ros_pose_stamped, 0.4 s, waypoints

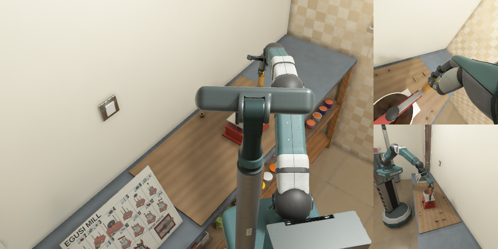R 796 -119 318, 8 18 -98, 90 -44 0, 2, tips 18 44 120, 25 54 126, 7 68 126. Base. Camera -508 313 1378, 70 -4 -71, -13 -99 -8
pose: {position: {x: 0.7955, y: -0.1194, z: 0.3183}, orientation: {x: -0.843, y: -0.528, z: -0.083, w: 0.054}}
gripper: {position: 0.0019}
thumb: {thumb_x: 0.0184, thumb_y: 0.0444, thumb_z: 0.1202}
index: {index_x: 0.0253, index_y: 0.0541, index_z: 0.1262}
middle: {middle_x: 0.0067, middle_y: 0.0684, middle_z: 0.1264}
base: {forward: 0.0000, left: 0.0000, turn_left: 0.000}

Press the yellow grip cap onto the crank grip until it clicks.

pose: {position: {x: 0.7958, y: -0.1175, z: 0.3083}, orientation: {x: -0.844, y: -0.527, z: -0.070, w: 0.069}}
gripper: {position: 0.0000}
thumb: {thumb_x: 0.0194, thumb_y: 0.0533, thumb_z: 0.1164}
index: {index_x: 0.0248, index_y: 0.0544, index_z: 0.1263}
middle: {middle_x: 0.0067, middle_y: 0.0600, middle_z: 0.1254}
